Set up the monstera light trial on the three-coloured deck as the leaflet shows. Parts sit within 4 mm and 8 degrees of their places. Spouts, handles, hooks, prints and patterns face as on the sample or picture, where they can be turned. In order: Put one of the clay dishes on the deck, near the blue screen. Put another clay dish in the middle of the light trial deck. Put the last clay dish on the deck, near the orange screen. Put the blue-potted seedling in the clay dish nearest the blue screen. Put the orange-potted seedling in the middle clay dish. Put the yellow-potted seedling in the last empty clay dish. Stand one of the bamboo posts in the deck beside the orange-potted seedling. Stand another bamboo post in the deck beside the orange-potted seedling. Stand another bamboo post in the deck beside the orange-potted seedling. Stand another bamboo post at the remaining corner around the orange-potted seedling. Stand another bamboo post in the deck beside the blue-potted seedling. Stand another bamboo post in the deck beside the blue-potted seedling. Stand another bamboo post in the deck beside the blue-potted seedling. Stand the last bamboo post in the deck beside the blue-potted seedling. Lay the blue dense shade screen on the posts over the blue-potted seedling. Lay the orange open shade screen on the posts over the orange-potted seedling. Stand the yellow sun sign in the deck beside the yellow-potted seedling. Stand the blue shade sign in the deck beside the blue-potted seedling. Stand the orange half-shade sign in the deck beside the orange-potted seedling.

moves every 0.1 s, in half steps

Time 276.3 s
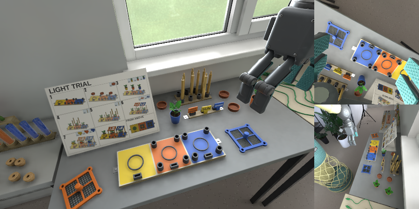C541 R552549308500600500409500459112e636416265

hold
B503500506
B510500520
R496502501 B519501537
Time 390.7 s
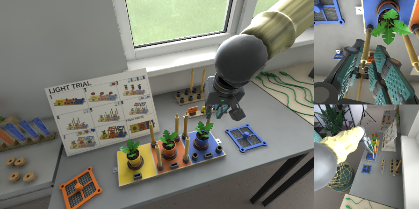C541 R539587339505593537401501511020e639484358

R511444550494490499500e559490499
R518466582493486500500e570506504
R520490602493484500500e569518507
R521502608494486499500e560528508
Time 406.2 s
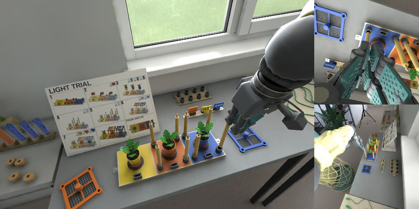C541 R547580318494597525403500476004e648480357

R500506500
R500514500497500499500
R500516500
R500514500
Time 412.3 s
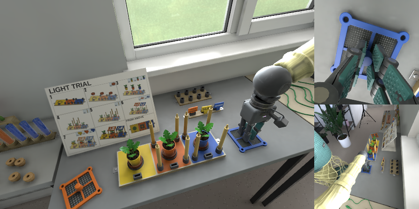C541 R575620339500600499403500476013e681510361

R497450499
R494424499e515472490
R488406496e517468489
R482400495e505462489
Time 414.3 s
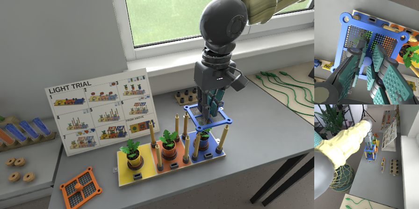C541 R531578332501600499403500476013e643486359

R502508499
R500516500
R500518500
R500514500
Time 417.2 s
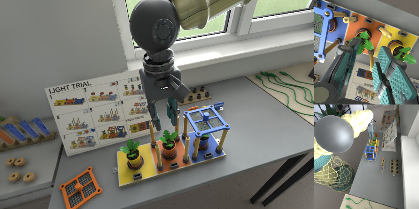C541 R496576321501600500404501471032e607486352

R397538467499496503500e400528468
R400538468e403534466
R400538468501496502500e405538462
R400538468e405542457
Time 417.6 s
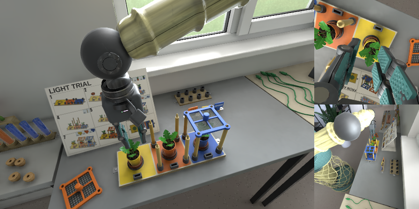C541 R476583315501600499405501469032e585493344

R400538468501496502500e406542452
R398540469501496502500e410544447
R398540469501496502500e411548441
R400542468e412552436
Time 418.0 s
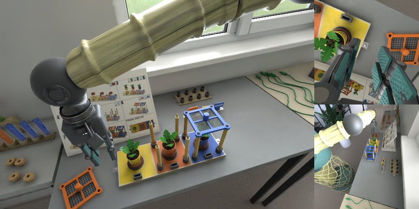C541 R452592307502600499406501466032e565503332

R402546469502496503500e418558434
R408550470e423560431
R415554472501496502500e426560424
R434552479e444556437
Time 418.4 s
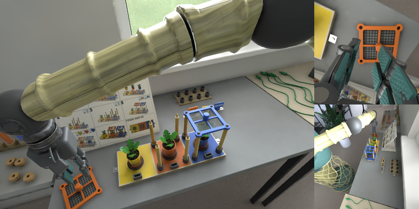C541 R432602300501600499407501463032e547516316

R462542489502498503500
R484526498
R497512502
R499504498
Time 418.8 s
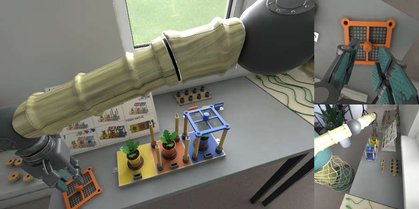C541 R426608299500600500407500462032e543522311

hold
hold
R500514500
R501532497
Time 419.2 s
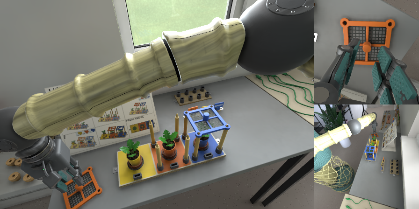C541 R426609299500600500407500462032e542522310

R501544497
R499546498
R501540497e495530496
R502530499e498526501
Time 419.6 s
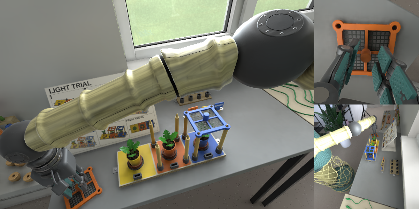C541 R426618298500600500407500462032e541528309

R501514502
hold
R500500500500498500500
R500500500
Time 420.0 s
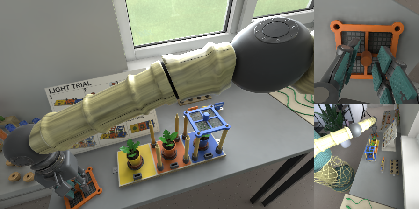C541 R426621298500600500408500462032e541530309

hold
R500498500500500500478
hold
hold
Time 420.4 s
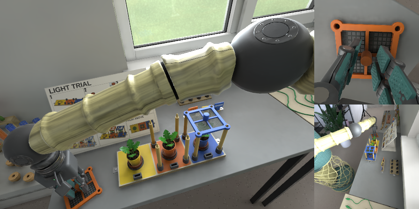C541 R426621298500600500408500462020e541530309

hold
R500498500
R500484500500502500500
R502466499500504500500
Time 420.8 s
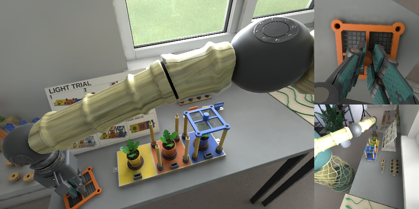C541 R426620298500600500407500462013e541529309

R506436501500506500500
R512414504500508500500e518442519
R523402509500510500500e527436530
R537406512500512500500e538434540
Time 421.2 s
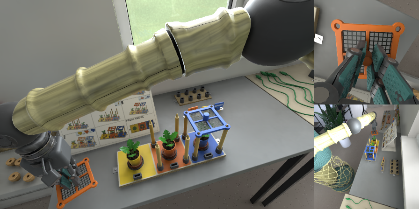C541 R429603299500600500405500467013e545517314

R550410517500512500500e548430547
R562420521499512498500e557434551
R574432528499512498500e567436554
R582444530499512498500e574442557
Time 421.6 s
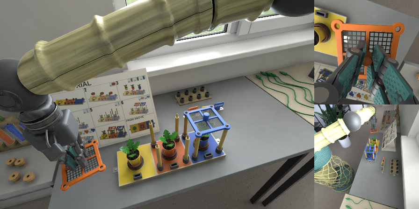C541 R440587303500600500403500475013e558502325

R589454533499512498500e578448556
R593464532499512498500e582456556
R597474534499512498500e586462554
R597480534499512498500e588466550
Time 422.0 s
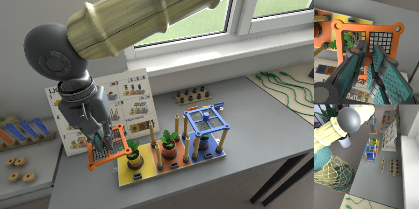C541 R461577311499600500401499485013e576491337

R598484536499512498500e587470545
R598486536499510498500e591474543
R600490535499510498500e591478540
R600494535499512498500e591482536
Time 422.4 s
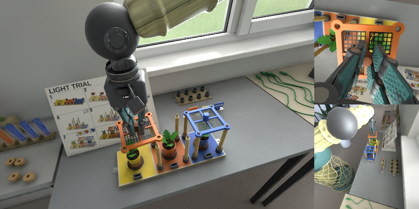C541 R483574318499600500400499493013e596485347

R593504532499512498500e586488532
R582512530499510498500e575496527
R557518520499508498500e548504518
R530522509
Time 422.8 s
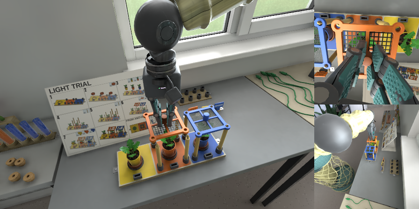C541 R500576324499600500400499501013e612484352

R509514503
hold
hold
R499506498
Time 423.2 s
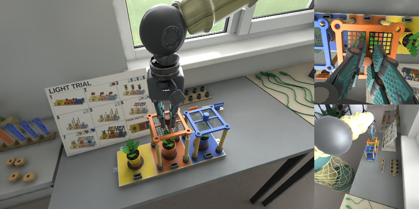C541 R501578325500600500400500501013e613484353

R499512498501500497500
R499514498
R499512498
R502510499
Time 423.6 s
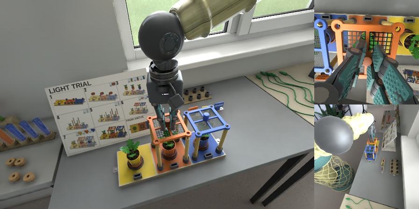C541 R501580325501600500400501501013e611485353

R502508499
R500504500
hold
R500500500
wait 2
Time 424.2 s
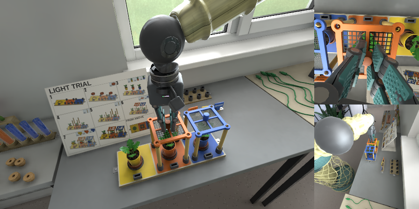C541 R501582325501600500400501501013e611485353

R500506500501500502500
R500510500
R500512500500500500500
R499510498e498512504
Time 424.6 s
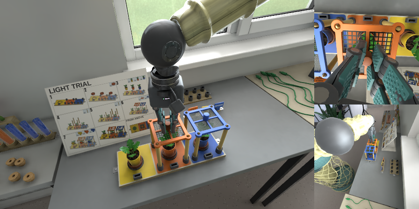C541 R501584325500600500400500501013e611486353

hold
hold
hold
hold
R500500500500500500535
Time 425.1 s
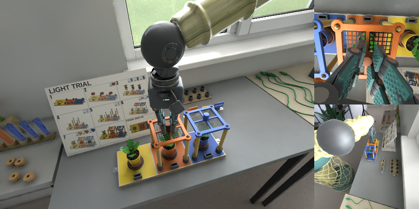C541 R501584325500600500400500501013e611487353

hold
hold
hold
hold
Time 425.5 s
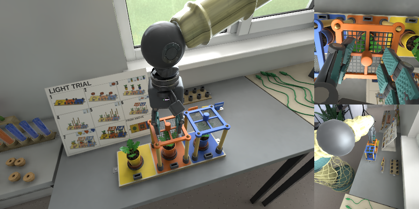C541 R501584325500600500400500501048e611487353

hold
R500492500
R500476500
R513458508500498500500
R534448526503496501500e547478505
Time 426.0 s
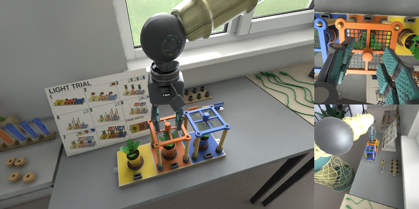C541 R502580325500600500400500501048e613484353

R554456546506496501500e570482511
R571480561504494499500e582492515
R577498566504494499500e586502518
R578510568504494499500e588506516
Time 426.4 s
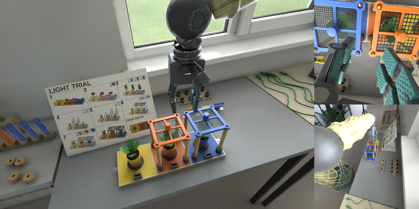C541 R516574337499600504400500496048e630483356

R580514567504494499500e584510514
R578520564504494499500e583516513
R575532563506494498500e574522511
R571542564507494500500e568524508
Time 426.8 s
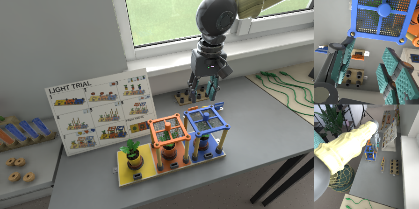C541 R533579352499600507400499492048e648486359

R563554559506494498500e559530509
R551566552504494499500e543536510
R539580544504494499500e525536510
R526584533506496498500e507538510
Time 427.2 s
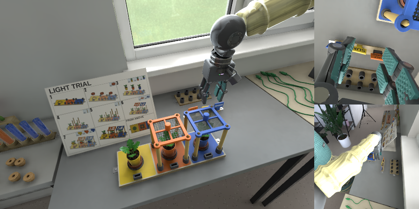C541 R544593364498599510401500487048e658494361

R514570522504496499500
R505548511503498501500
R499526503503498501500
R499510498
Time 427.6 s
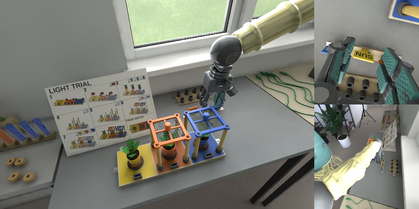C541 R546605367498599513401500485048e657498363

hold
hold
R500512500
R499524503
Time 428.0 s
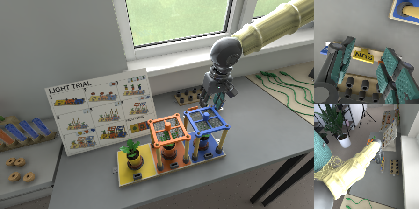C541 R546606367498599513401500485048e657499363

R499528503
R499522503e498516504
R499518503
R499518503
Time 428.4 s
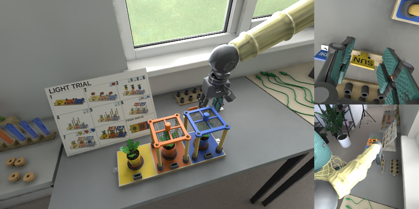C541 R546612368498599513401500485048e655502363

R498516501
R498512501
R500506500
hold
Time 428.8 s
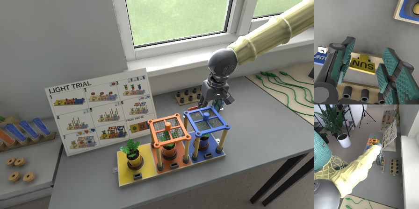C541 R546615368498599513401500485048e654503364

R499500498
hold
R499500498500500500493
hold
R500498500
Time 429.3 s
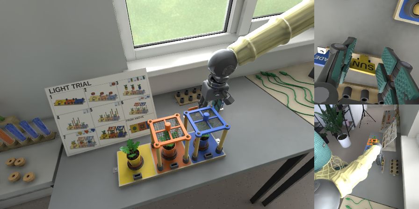C541 R546615368498599513401500485045e654503364

hold
R500496500
R499484498
R499468498
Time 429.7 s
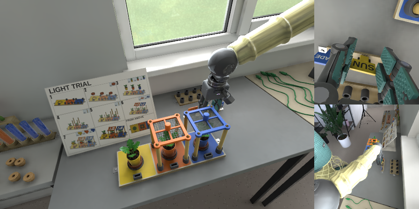C541 R546613368498599513401500485043e655502364

R499444498e516478495
R496426498e519472492
R492410496500498500500e517460489
R484398494e508456487
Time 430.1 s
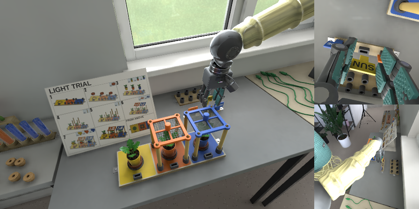C541 R545598368498599513401500484043e658496362

R472396487e494456487
R459404482e475458488
R439424473500498500500e450462490
R421444464e430468491
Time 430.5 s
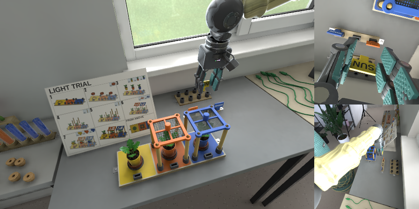C541 R539580365498599513401500483043e653487359

R409468457502498499500e411478492
R405486450500498500500e402486490
R408496444500498500500e406492488
R412498436500498500500e408492484
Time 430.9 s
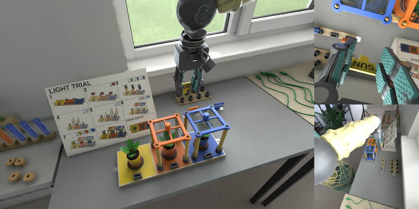C541 R517574353498599513402501482043e633483357

R418496430e413492481
R423496424501498502500e419492479
R428496420e421490475
R432496415498498501500e422492473
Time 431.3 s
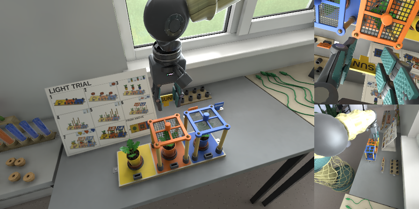C541 R500573337498599514402501481043e614481352

R436496410498498501500e424494471
R439500411e427494469
R443506410501498502500e426498468
R446518411e425504466
